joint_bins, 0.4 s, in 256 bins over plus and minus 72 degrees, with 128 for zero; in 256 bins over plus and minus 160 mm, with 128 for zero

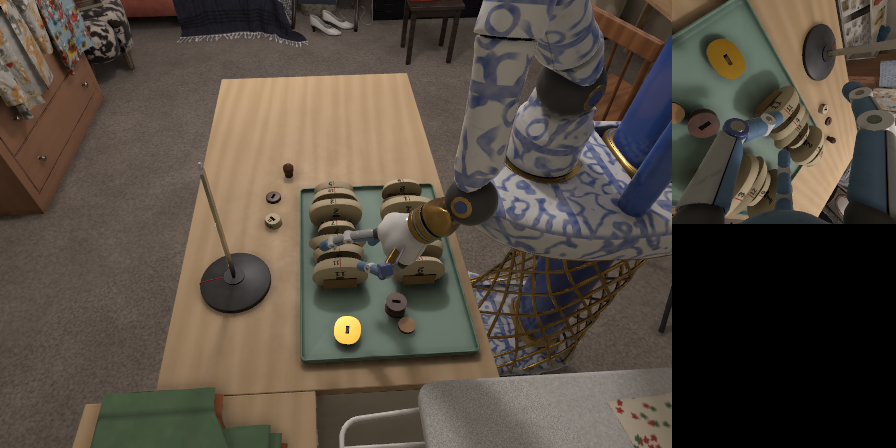R joints -27 34 21 130 86 -45 14, 447 193 144, 58 -21 -79, 29 -85 44, 81, tips 0 -10 147, 68 39 148, -50 29 147. Torso joints 591. Base. Camera 524 681 803, -4 -66 -75, -100 7 0

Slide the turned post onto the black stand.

102 157 133 95 164 93 142 150 128 128 128 130 130 127 128 128 128 128 128 128 128
